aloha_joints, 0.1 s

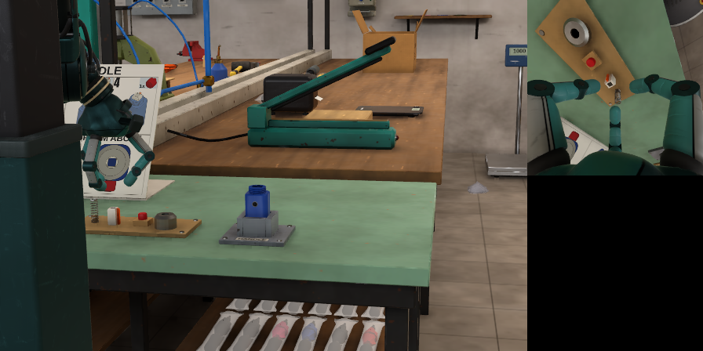R joints -27 21 77 -40 -95 -97, 489 130 80, 0 0 -100, -49 87 0, 47, tips 0 -32 139, 27 16 138, -27 16 138. Torso joints 757. Base. Camera -844 -527 393, 94 27 -20, 27 -96 -2
[-0.475, 0.371, 1.347, -0.706, -1.663, -1.693, 0.32, 0.000, -0.032, 0.139, 0.027, 0.016, 0.138, -0.027, 0.016, 0.138, 0.757, 0.000, 0.000, 0.000]

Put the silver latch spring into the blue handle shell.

[-0.516, 0.413, 1.279, -0.684, -1.561, -1.767, 0.21, 0.000, -0.027, 0.136, 0.018, 0.011, 0.136, -0.018, 0.011, 0.136, 0.757, 0.000, 0.000, 0.000]
